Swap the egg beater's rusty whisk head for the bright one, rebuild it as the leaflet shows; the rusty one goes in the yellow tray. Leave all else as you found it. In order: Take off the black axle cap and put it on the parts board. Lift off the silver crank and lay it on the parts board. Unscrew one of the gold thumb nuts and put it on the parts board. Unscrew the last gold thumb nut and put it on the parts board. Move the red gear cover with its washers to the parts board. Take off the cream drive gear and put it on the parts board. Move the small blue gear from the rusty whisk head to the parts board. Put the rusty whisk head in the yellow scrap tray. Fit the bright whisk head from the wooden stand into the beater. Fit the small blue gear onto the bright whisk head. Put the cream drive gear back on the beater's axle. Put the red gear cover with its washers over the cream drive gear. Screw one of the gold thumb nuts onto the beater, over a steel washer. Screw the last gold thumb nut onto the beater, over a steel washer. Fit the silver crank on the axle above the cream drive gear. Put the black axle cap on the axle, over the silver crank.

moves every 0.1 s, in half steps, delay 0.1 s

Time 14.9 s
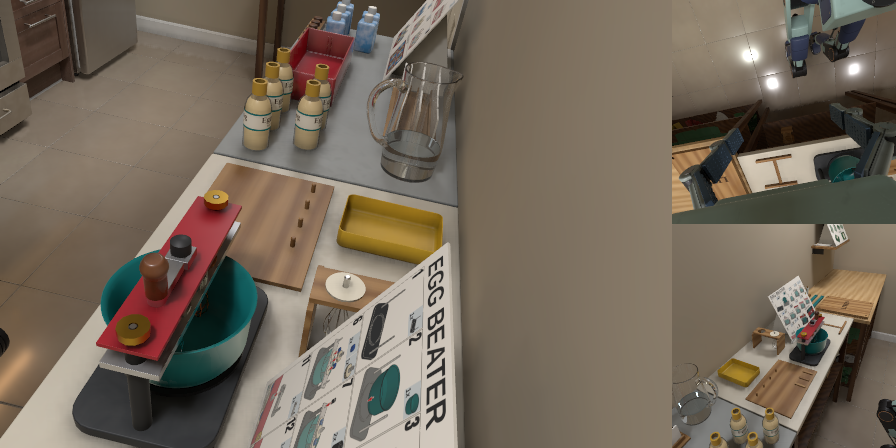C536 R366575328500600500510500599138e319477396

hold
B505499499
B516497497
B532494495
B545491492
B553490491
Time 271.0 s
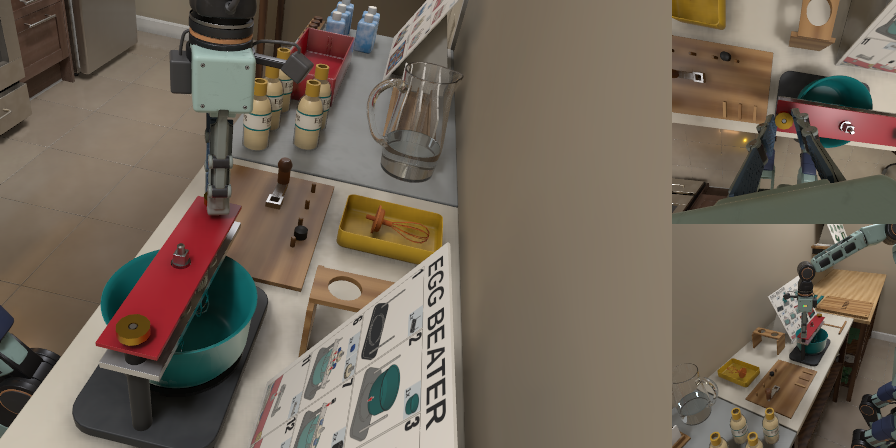C536 R474597389500600500520500402029e398491362

R500500500502606499500
R500500500502610499500
R500500500502612499500
R498498501502612499500
R500498503502612499500
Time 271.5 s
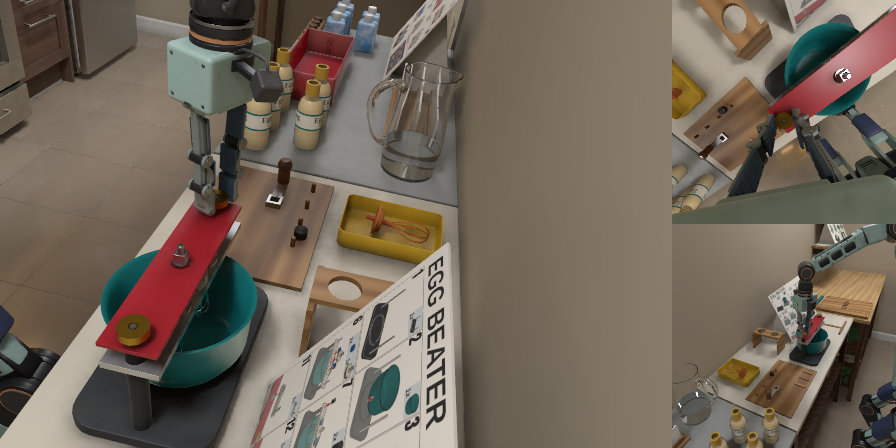C536 R474597389500600500430500429029e397489369

R500498503502610499500
R501498502502612499500
R501498502502612499500
R501498502499610498500
R503498503499610498500
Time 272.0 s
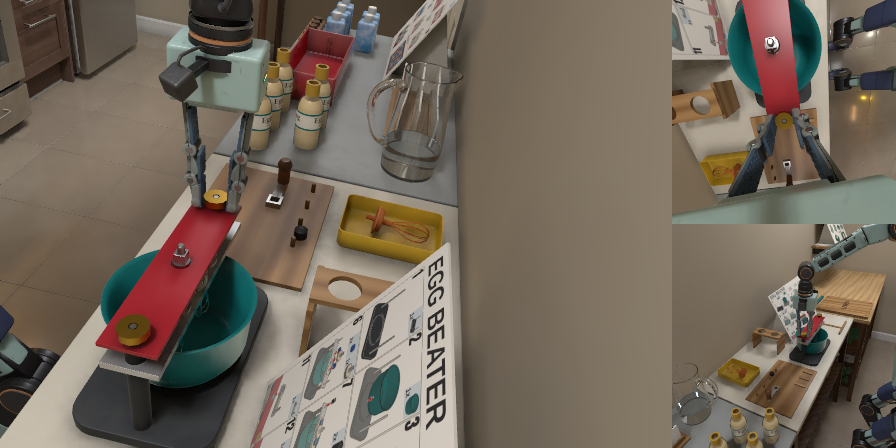C536 R474597389500600500401500515029e396488374

R503498503500610497500
R503498503500612497500
R503498503500612497500
R504498502500610497500
R504498502500612497500
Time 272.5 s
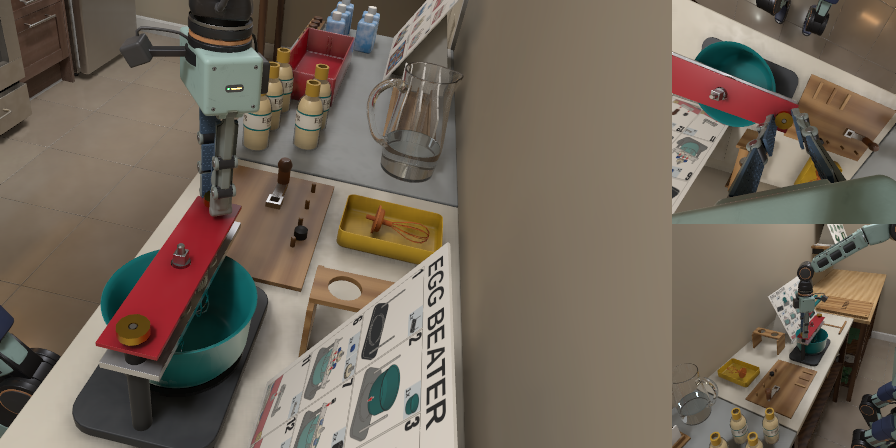C536 R473597389500600500473500596029e396487381

R504498502499610498500
R504498502499610498500
R503498500499612498500
R503498500499612498500
R503498500499612498500
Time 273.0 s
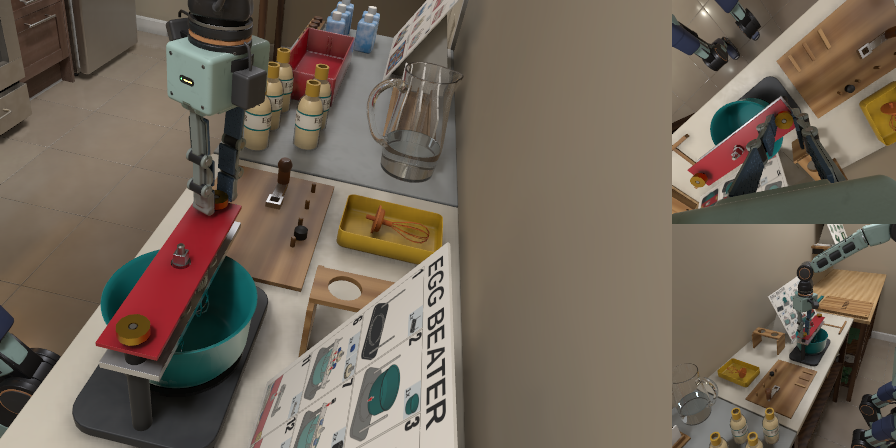C536 R474597389499600500561500579029e396487384

R503498500499612498500
R503498500500612497500
R503498500500612497500
R503498500502610499500
R503498500500610497500
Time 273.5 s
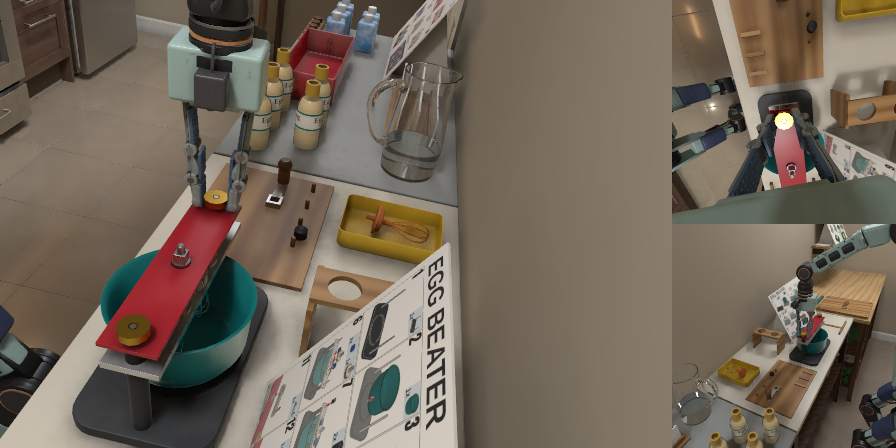C536 R474597389500600500597500477029e396487390

R500498500499614498500
R500496500500614500500
R500496500500610500500
R498496501500570500500
R498496501500528500500
